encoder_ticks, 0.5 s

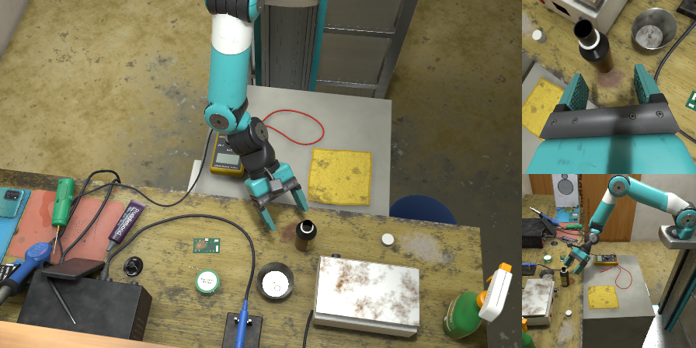R joints 11 65 100 -39 -19 128, 786 -46 826, 60 49 -63, 63 -77 0, 73. Torso joints 703. Camera 1203 -37 1814, -46 -7 -89, -12 99 -1
2175,2787,3191,1601,1835,3504,73,703

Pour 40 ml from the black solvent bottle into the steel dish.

2167,2788,3206,1590,1811,3490,76,703
